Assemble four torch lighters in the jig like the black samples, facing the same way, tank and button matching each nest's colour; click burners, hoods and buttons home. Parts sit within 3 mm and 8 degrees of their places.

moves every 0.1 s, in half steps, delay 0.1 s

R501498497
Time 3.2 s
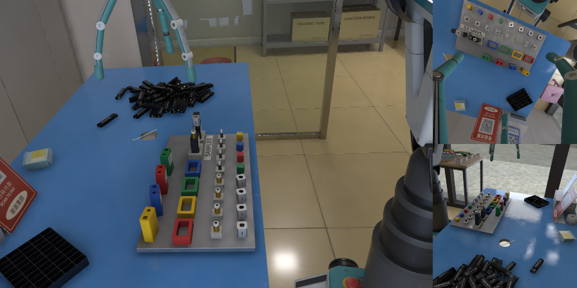C533 R471559406500600500481500402175t500404700i583548700m417548700e518499483

R496506500500502500500t500506500i495497500m505497500
R486518503500504500500t500512500i490494500m510494500
R473544508500508500500t500511500i490494500m510494500
R462572512500512500500t500511500i491495500m509495500
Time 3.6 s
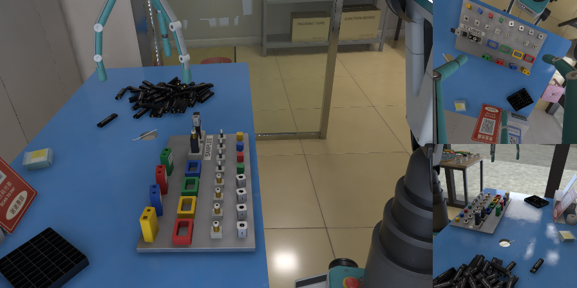C533 R470561406500600500480500402160t500414700i575543700m425543700e518500483

R454594515501518502500t500511500i490495500m510495500
R451606516501522502500t500511500i491495500m509495500e484556502
R451612516503524501500t500511500i491495500m509495500e485556501
R451614516501526502500t500511500i491494500m509494500e483556496
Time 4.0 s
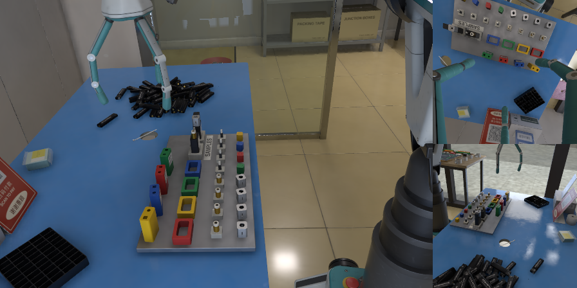C533 R462576409500600500470500405132t500428700i563536700m437536700e516508484

R450614514501524502500t500511500i491494500m509494500
R451610516501522502500t500511500i490494500m510494500
R460598513500518500500t500511500i490495500m510495500
R469580509500514500500t500511500i490495500m510495500
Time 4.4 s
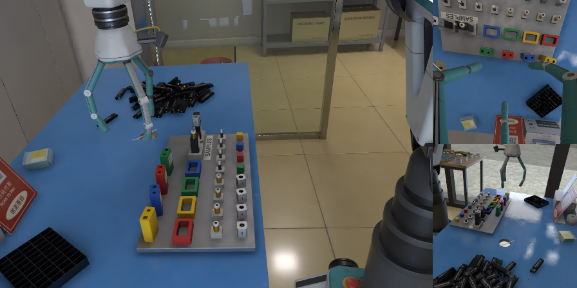C533 R454594412500600500457500409102t500444700i550529700m450529700e513517482

R482552504t500512500i490494500m510494500
R492528501t500512500i490494500m510494500
Rt500512500i490494500m510494500
R502502499501500502500t500512500i489494500m511494500
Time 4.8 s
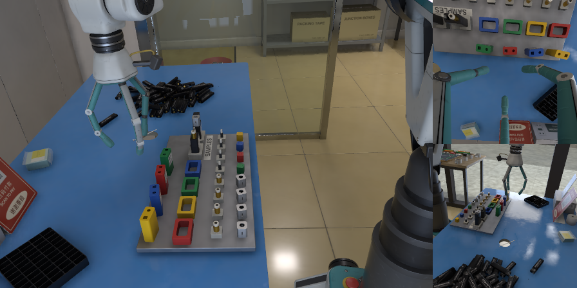C533 R451603413501600500453500412071t500460700i537522700m463522700e511523481

Rt500512500i489494500m511494500
Rt500506500i491495500m509495500
Rt500504500
Rt500505499i495497499m505497499 B495500500
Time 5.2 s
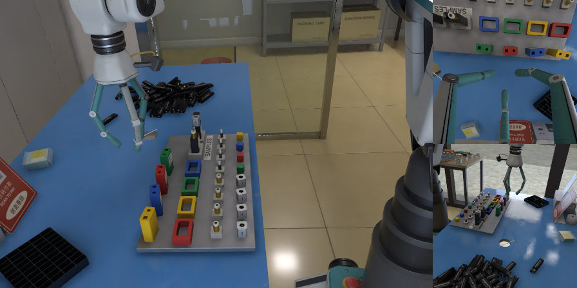C533 R451604413500600500453500412044t500472700i524514700m475514700e512523482

Rt500501500i499499500m501499500 B482500500
Rt500499500 B468500500
R507492495 B463500500
B470500501
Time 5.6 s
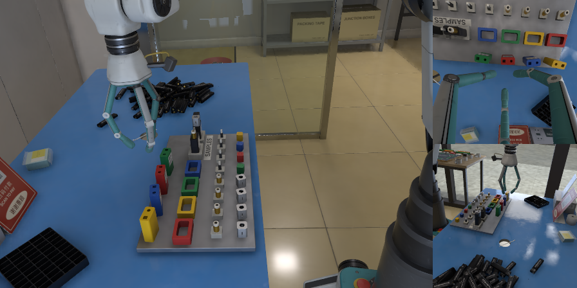C533 R460603411500600500453500412039t500474700i523513700m477513700e519523480

B485500501
hold
hold
hold
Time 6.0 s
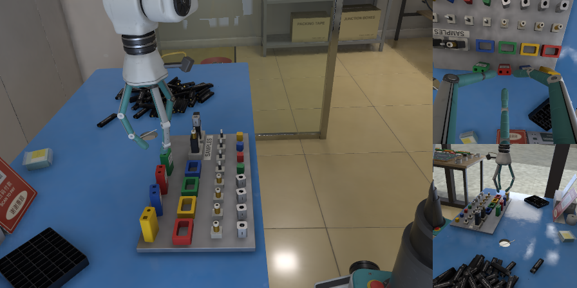C533 R465604410500600500453500412040t500474700i523513700m477513700e526523478

hold
hold
hold
R502516499
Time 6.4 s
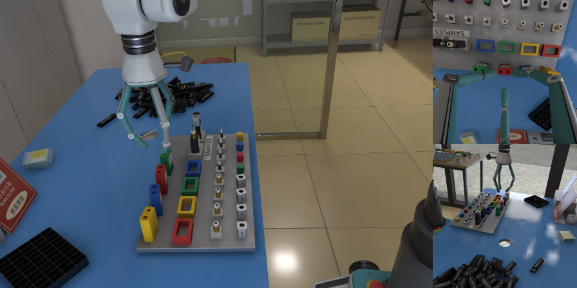C533 R465604410500600500453500412040t500474700i523513700m477513700e526523478

R502536499
R503558501
R502570499
R502572499
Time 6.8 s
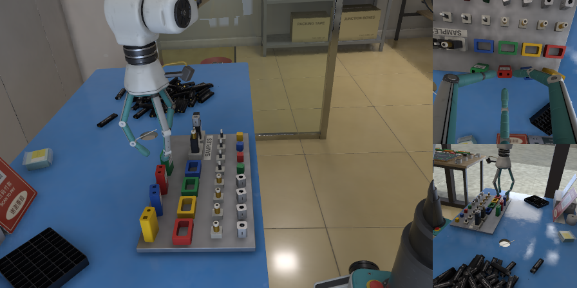C533 R465608410500600500453500412040t500474700i523513700m477513700e526526478

R501568497
R501554497e499528496
R501540497e499518498
hold
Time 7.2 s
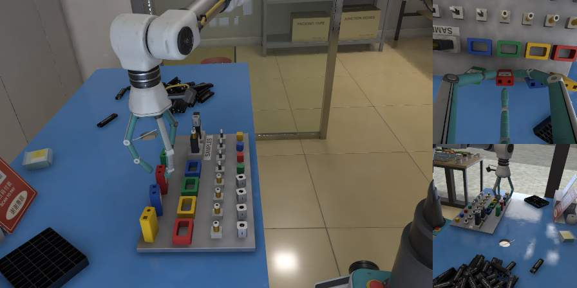C533 R465620410500600500453500411040t500474700i523513700m477513700e525532478

hold
R502502499
Rt500503500i497498500m503498500
Rt500509500i492496500m508496500
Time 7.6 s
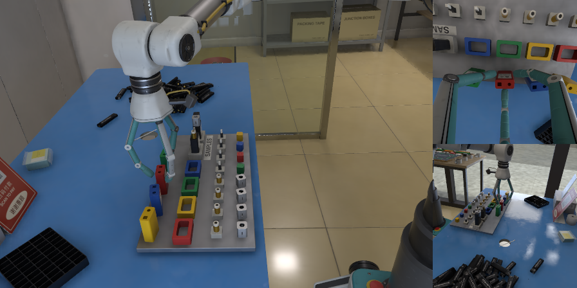C533 R465623410500600500453500411039t500474700i523513700m477513700e525533478

Rt500512500i489494500m511494500
Rt500512500i489494500m511494500
Rt500501498i497499498m505497497
Rt500501498i497500497m507495496
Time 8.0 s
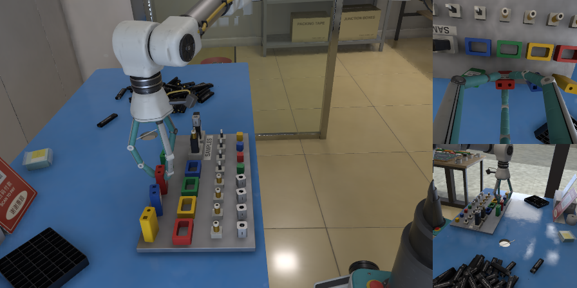C533 R465623410500600500453500412022t500484700i514507701m482511702e525533478

Ri497502498
hold
Ri497503500
hold
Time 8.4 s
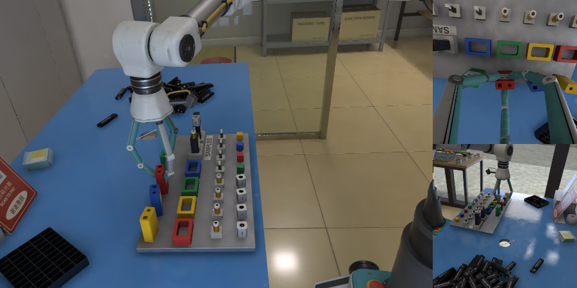C533 R465623410500600500453500412023t500483699i514507699m482510700e525533478

hold
hold
R501496497
R502494495
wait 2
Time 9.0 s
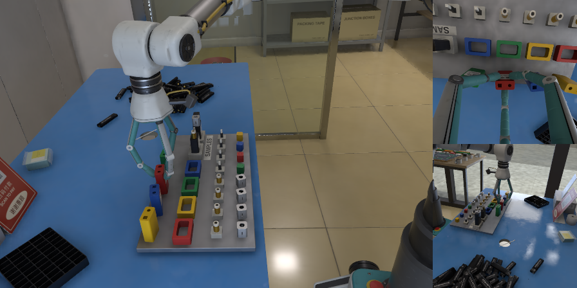C533 R465623410500600500453500412023t500483699i514508699m482510700e525533478

hold
hold
R501480497500502500500
R502458495
R507428485
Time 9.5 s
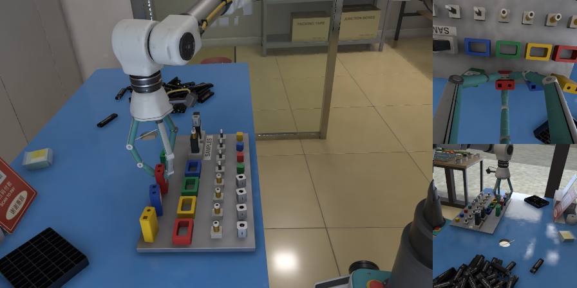C533 R465621410500600500453500412023t500483699i514508699m482510700e525533478

R516412468500504500500
R526420439m507494497
R538446413500506500500e480470458
R546482393500506500500i497499499m507496498
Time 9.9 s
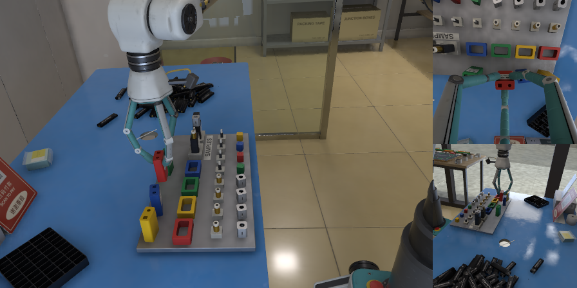C533 R468609404500600500451500413023t500483699i514508699m482510700e525527477

R550510383500508500500
R550530381500508500500
R547540386
R539542404500504500500
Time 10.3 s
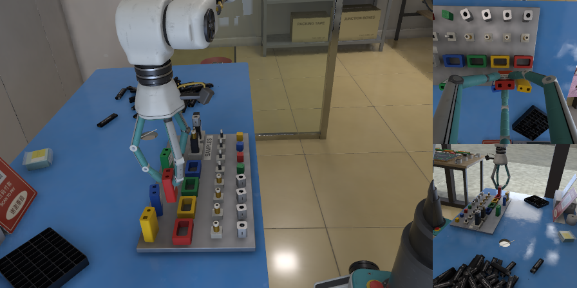C533 R475610386500600500448500415023t500483699i514506699m482510700e520526467

R531538429e484520451
R519526459
R509512479498502501500
hold
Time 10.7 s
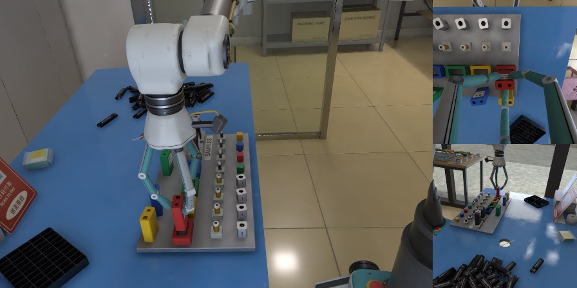C533 R480616375500600500447500415023t500483699i514506699m482510700e517530458

Ri496501499m506495498
R502498499500500500500
hold
hold
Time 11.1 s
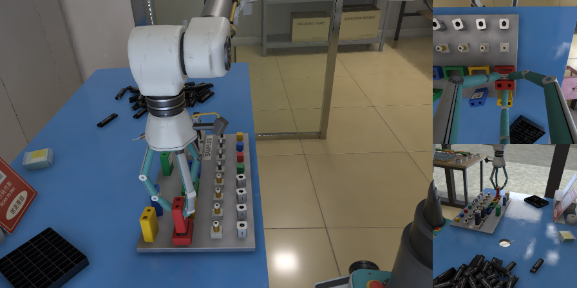C533 R480617374500600500446500416023t500483699i514506698m482510700e517530458

R501502497501500502500
R503508497503502503500
R503516497
R503520497
R502526499501500502500
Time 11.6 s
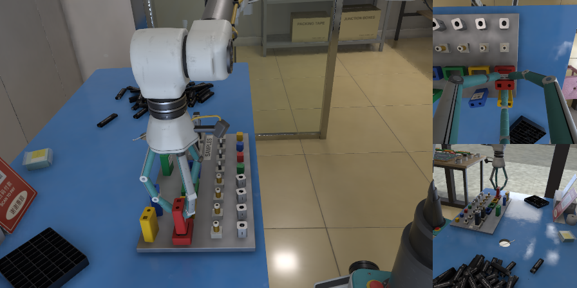C533 R480618374499600501446500416023t500483699i514507698m482510700e517531457

R502526499
R502520499
hold
hold
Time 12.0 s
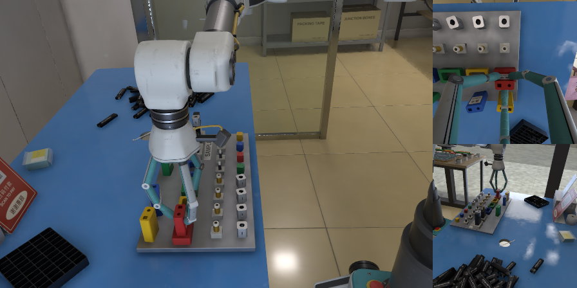C533 R480622374498600501446500416023t500483699i514507698m482510700e517533457

R501500497
hold
hold
Ri498501500m503498499
Rt500499500i499500500m500500501
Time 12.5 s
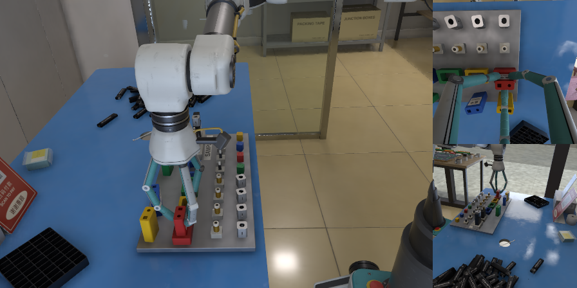C533 R480623374498600501446500416023t500483699i514507698m482510700e517533457

Ri501500500m499500500
Rt500498500i502501500m499500500
Rt500497500i503502500m499501499
Rt500497500i503502500m498501499
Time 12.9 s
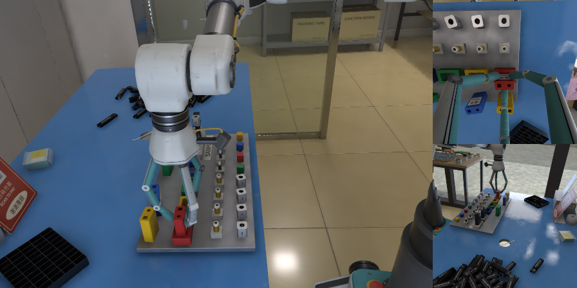C533 R480623374498600501446500416026t500481699i515507699m480511700e517533457

Rt500494500i506504500m496503499
Ri505504500m498502500
Ri504504501
Rt500499501
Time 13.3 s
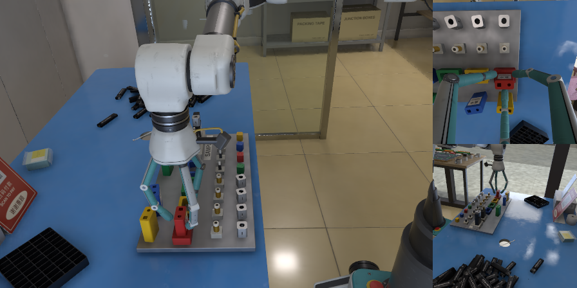C533 R480623374498600501446500416037t500475699i521511699m477513699e517533457

R501486497500510500500
R499466498500526500500
R493444498500550500500
R483430500498572501500e499466498
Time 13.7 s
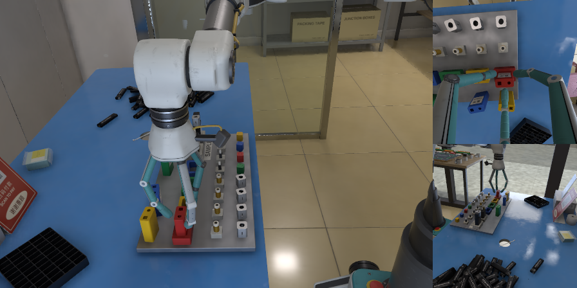C533 R480621374498600501442500419039t500474700i523513700m477513699e517533457

R468434499497590499500e497468493
R451452501497600499500e496478482
R438480500499604498500e491496471
R427506499499604498500e491510465
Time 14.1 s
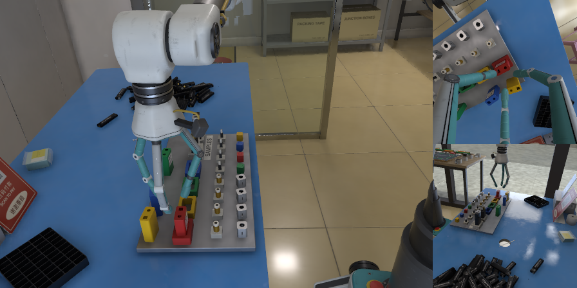C533 R474611375499600500409499459039t500474700i523513700m477513699e517528456

R430524501500594500500e491522465
R443536502500578500500e493526470
R462534501500554500500
R480524499
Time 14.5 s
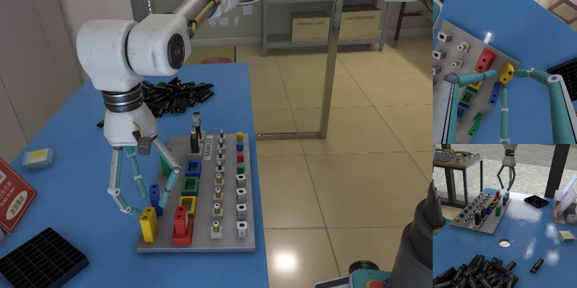C533 R464615375501600500400501509039t500474700i523513700m477513699e515530450

hold
R499502498
hold
hold
R502512499
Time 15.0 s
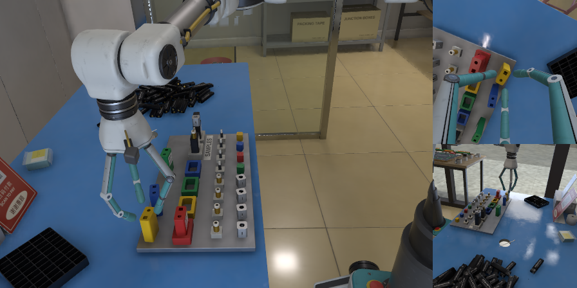C533 R462617375501600500401501517039t500474700i523513700m477513699e515532449

R502524499500502500500
R502530499
R501528497t500504500i497499500m502499500
R501518497t500509500i493496500m507496500
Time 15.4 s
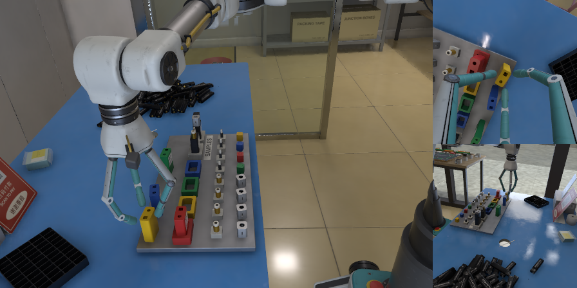C533 R462620375501600500402501518039t500474700i523513700m477513699e515533449

Rt500513500i490494500m510494500
Rt500512500i490494500m510494500
Rt500504498i498498499m502498499
Rt500506496i496495497m503495497
